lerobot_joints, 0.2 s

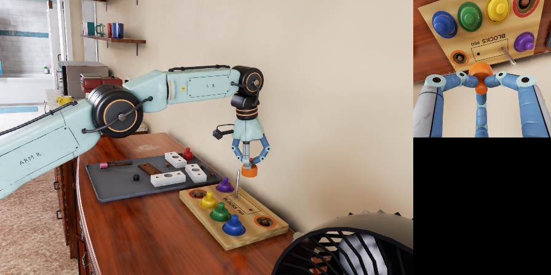R joints -14 53 28 -2 83 -44, 696 168 1137, 19 4 -98, 53 84 14, 14, tips 0 -16 132, 13 6 132, -13 6 132. Torso joints 308. Base. Camera 308 -608 1480, 29 91 -30, 96 -29 6
{"j1.pos": -13.9, "j2.pos": 52.8, "j3.pos": 28.2, "j4.pos": -1.5, "j5.pos": 82.7, "j6.pos": -43.6, "grip.pos": 10, "thumb_x.pos": 0.0, "thumb_y.pos": -15.9, "thumb_z.pos": 131.6, "index_x.pos": 12.6, "index_y.pos": 6.0, "index_z.pos": 131.8, "middle_x.pos": -13.2, "middle_y.pos": 6.3, "middle_z.pos": 131.7, "t1.pos": 308.2, "forward.pos": 0.0, "left.pos": 0.0, "turn_left.pos": 0.0}

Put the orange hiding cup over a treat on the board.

{"j1.pos": -14.0, "j2.pos": 52.7, "j3.pos": 28.4, "j4.pos": -1.6, "j5.pos": 82.5, "j6.pos": -43.6, "grip.pos": 0, "thumb_x.pos": 0.0, "thumb_y.pos": -9.6, "thumb_z.pos": 127.8, "index_x.pos": 3.4, "index_y.pos": 0.7, "index_z.pos": 125.0, "middle_x.pos": -5.0, "middle_y.pos": 0.8, "middle_z.pos": 125.9, "t1.pos": 308.1, "forward.pos": 2.9, "left.pos": -14.6, "turn_left.pos": 0.0}
